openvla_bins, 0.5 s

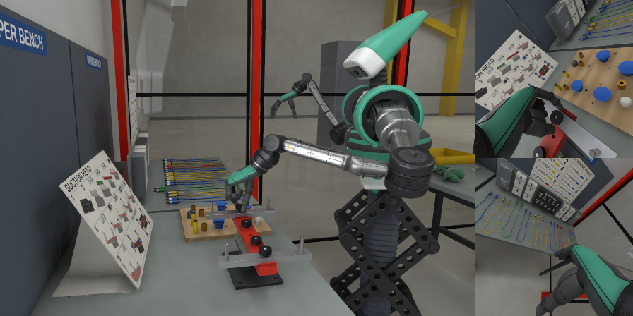R 239 -212 1810, -1 98 21, -98 -4 17, 96, tips 15 -12 123, 21 106 124, 4 106 125, -13 107 122, -28 104 102. L 9 141 1044, -2 98 20, 95 8 -29, 7, tips -4 -32 124, 32 -63 125, 7 -45 74, -10 -41 66, -21 -40 60. Base. Camera 463, 1 -98 -20

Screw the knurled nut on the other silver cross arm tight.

128 128 128 128 128 128 255 128 128 128 128 128 128 128 128 128 128 128 128 128 128 128 128 128 128 128 128 128 36 142 129 127 115 127 127 128 128 128 128 128 128 128 128 128 128 128 128
